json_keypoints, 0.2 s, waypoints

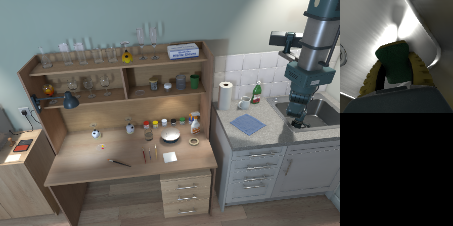R 266 -349 749, -1 -1 -100, -78 62 0, 51. Base. Camera -960 1007 2132, 79 -17 -58, -25 -97 -5
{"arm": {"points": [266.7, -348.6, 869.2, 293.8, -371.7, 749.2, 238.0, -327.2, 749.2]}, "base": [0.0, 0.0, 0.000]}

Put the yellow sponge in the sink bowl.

{"arm": {"points": [266.6, -348.6, 869.1, 302.4, -378.5, 749.1, 229.5, -320.4, 749.1]}, "base": [0.0, 0.2, 0.000]}
